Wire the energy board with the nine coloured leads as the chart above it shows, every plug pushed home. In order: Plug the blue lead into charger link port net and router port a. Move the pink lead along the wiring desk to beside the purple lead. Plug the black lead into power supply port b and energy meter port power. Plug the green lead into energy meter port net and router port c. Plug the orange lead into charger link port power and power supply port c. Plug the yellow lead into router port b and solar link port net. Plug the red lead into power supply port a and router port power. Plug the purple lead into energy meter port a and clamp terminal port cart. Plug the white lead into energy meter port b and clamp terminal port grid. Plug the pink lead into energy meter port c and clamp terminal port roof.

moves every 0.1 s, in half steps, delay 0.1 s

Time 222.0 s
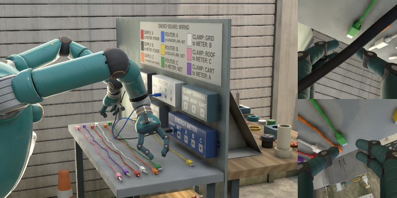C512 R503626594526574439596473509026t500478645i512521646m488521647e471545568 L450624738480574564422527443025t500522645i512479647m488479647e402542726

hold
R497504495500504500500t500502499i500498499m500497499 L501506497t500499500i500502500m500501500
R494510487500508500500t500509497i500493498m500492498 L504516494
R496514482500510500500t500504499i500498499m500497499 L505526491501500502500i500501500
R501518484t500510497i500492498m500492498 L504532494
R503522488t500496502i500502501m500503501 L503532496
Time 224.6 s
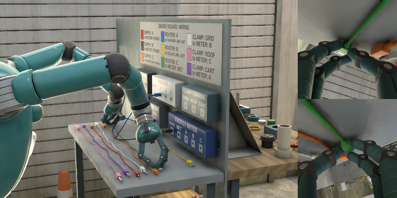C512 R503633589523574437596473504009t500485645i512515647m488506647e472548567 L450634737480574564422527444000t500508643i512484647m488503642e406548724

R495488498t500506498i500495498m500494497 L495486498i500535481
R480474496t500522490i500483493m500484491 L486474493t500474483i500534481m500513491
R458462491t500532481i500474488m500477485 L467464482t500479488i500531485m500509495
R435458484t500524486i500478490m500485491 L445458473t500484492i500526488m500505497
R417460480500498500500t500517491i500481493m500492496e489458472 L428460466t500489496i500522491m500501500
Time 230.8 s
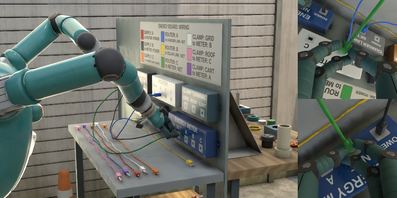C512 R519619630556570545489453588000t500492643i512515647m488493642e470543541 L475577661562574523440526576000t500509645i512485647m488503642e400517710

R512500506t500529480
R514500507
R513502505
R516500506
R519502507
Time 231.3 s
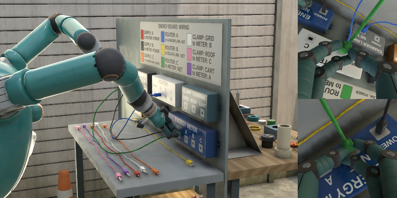C512 R519619631556570545489453588000t500492642i512515647m488492641e470543542 L475577661562574524440526576000t500509645i512485647m488503642e400517710

R520502506 L504502503
R523502507t500530480i500467483m500483488
hold
R519502507
hold
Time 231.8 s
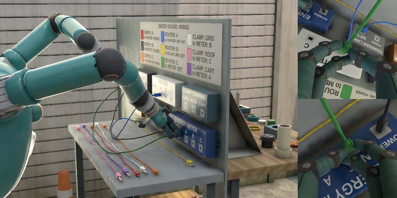C512 R521619631556570545489453588000t500493642i512516647m488492641e470543542 L475577661563574524440526576000t500509645i512485647m488503642e400517710

hold
R509502505t500522487i500475489m500488492
R504500503t500507497i500492498m500496498
R501500502t500499500i500501500m500501500
Rt500498500i500502500m500502500
R499502503t500498499i500503499m500503499
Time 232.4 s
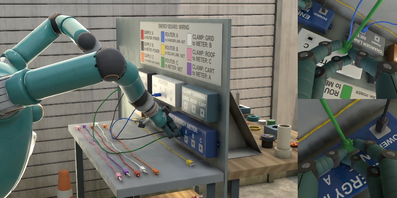C512 R521619631556570545488453588000t500490643i512516648m488494642e470543542 L476577661562575524440526576000t500509645i512485647m488503642e400517710

R497500504t500497500i500504499m500505500
R495500504t500490501i500508499m500522503
R495498503t500491503i500504500m500524505
R494498501t500492502i500501500m500522504
R495498498i500498500m500513503
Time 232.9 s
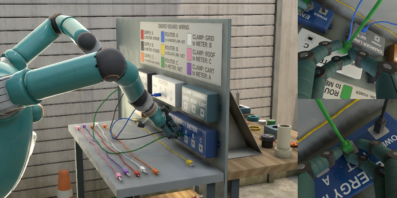C512 R520619632556569545489453587018t500482644i512523647m488509644e470543542 L476577661562575524440526576000t500509645i512485647m488503642e400517710

R494492496m500510502
R488486494m500507502
R476476491m500502501
R468468489m500499500
R467464487
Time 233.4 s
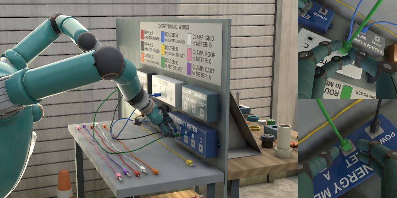C512 R516615630557569545489453587028t500478645i512522647m488524647e469541540 L476577661562575523440526576000t500509645i512485647m488503642e400517710

R470470488m500498499e485472483
R481482493e491484491
Rm500499500e497494499
hold
hold
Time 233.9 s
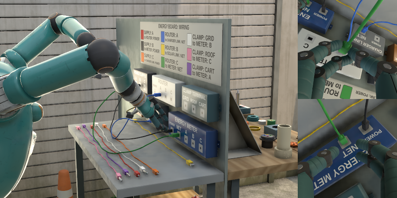C512 R510609628556569545489453588027t500478645i512522647m488522646e466536536 L476577661562575523440526576000t500509645i512485647m488503642e400517710

R499500498 L502502499
R489488492497502499500 L509500496497500499500
R479472479495504498500 L519500493496502497500
R464452466490504498500 L533500491494504496500
R452438454486506498500 L547498487491504495500
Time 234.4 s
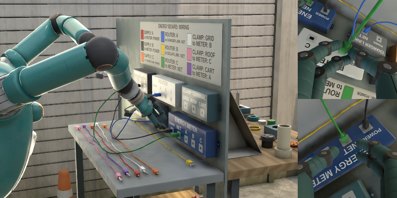C512 R508606626558570542490455589027t500478645i512522647m488522647e465534534 L478577661563574522441528576000t500509645i512485647m488503642e401517709

R453434443486506498500 L555498485490504494500
R464438433486506498500 L557498484490504494500
R484450421484508499500 L554498483490504494500
R502462415486508498500e458492440 L550498485492504493500
R508476429488506499500 L540500490493504494500
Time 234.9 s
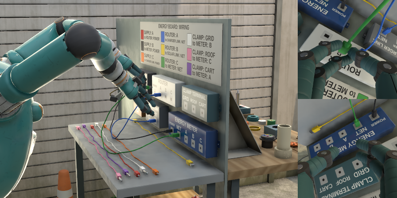C512 R498590609561573529494467594027t500478645i512522647m488522647e454525521 L492577656567573513445537575000t500509645i512485647m488503642e407522707

R506484453491502500500 L525500492496502495500e508506494
R505492478496502500500 L512498497e502498495
Le500500500
L501500502
hold
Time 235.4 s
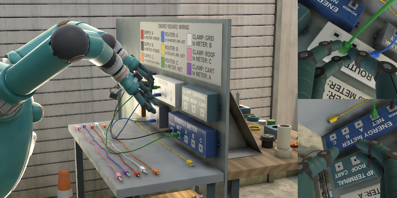C512 R499586597562575523496473596027t500478645i512522647m488521647e449526513 L499576654570571510447542574000t500509645i512485647m488503642e410524705

hold
hold
L506510495
R500500500 L514522487501502502500
L520534482
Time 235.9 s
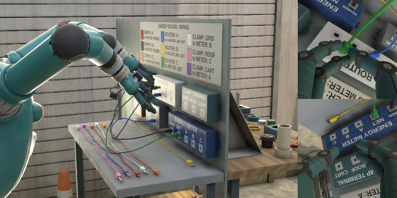C512 R499586598562575523497473596027t500478645i512522647m488521647e449526513 L499577654570571510447542574000t500509645i512485647m488503642e410525705

L525538479503502501500e526516475
L526538481503502501500e526514470
L526530485503502501500
L522518494
L515506499
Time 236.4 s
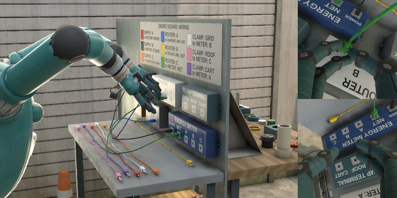C512 R499586597562575523497473596027t500478645i512522647m488521647e449526513 L506587649569572510448539576000t500509645i512485647m488503642e417529699

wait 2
L500500500
hold
L501500502t500488495
L504500505
L510500506
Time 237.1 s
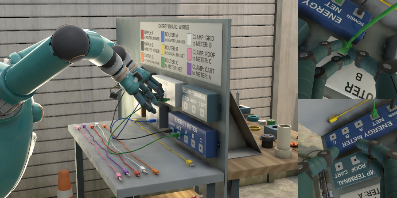C512 R499586598562575523497473596027t500478645i512522647m488521647e449526513 L508588649569572510448539576000t500509645i512485647m488503642e418530698

L511500504
L510500502
L508500503
L508500503
L512500506t500484492i500525488m500505497
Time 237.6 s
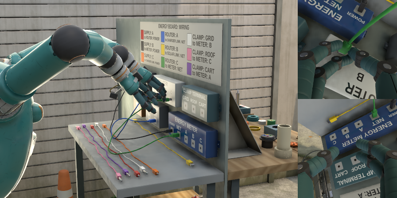C512 R499586598562575523496473596027t500478645i512522647m488521647e449526513 L510588650569572510448539576000t500510645i512485647m488503642e419531697

L514502507t500480489i500527486m500508495
Lt500477487i500530484m500510494
L509502505500498500500t500474484i500533482m500512492
Lt500471482i500535480m500514491
Lt500470480i500536478m500514490
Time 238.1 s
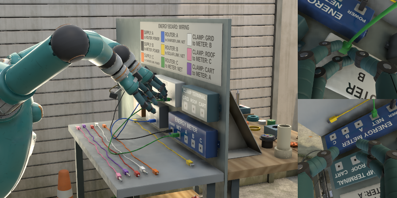C512 R499586598562575523496473596027t500478645i512522647m488521647e449526513 L511588651568572510448539576000t500509644i512485647m488505641e419532697

Li500537478m500514490
L508502503
L511502504
L514502507
L517504507
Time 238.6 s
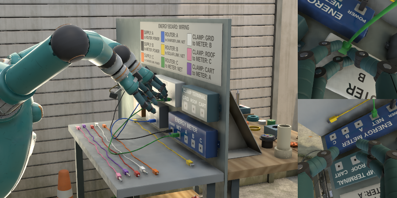C512 R499586598563575523496473596027t500478645i512522647m488521647e449526513 L511588651568572510448539576000t500508644i512485647m488506640e419532697

L518506509
L520506510
L523504511
L524504513t500468477i500533483
L519504511
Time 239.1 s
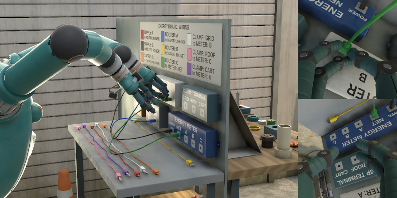C512 R499586597563574523496473596027t500478645i512522647m488521647e449526513 L513588651568572510448539576000t500508644i512485647m488506640e420533696

hold
hold
Lt500470480i500533484m500513492
L512502506t500485492i500517494m500506496
L504500505t500501500i500501500m500499500
L504500503t500502500i500499500m500499500
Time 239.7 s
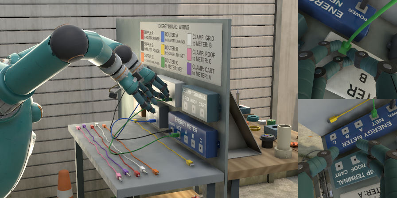C512 R499586597563574523496473596027t500478645i512522647m488521647e449526513 L513588651568572510448539576000t500507643i512484647m488506640e420533697

L503500501t500502500i500498500m500497500
L501500497t500503499i500497499m500496500
L498498496t500509501i500493499m500483503
L497498495t500510501i500492499m500479505
L497500495t500508502i500497500m500481505
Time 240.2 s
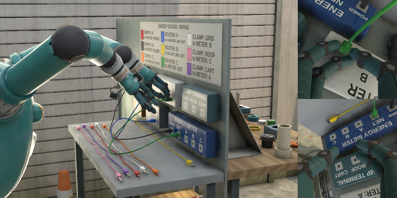C512 R499586598562575523496473596027t500478645i512522647m488521647e449526513 L513588651569572510448539576006t500513643i512480647m488500641e420533696

L496500497t500505502i500502500m500487504
L495498498t500503501
L492492497m500496501
L486486493
L476476491e487474500
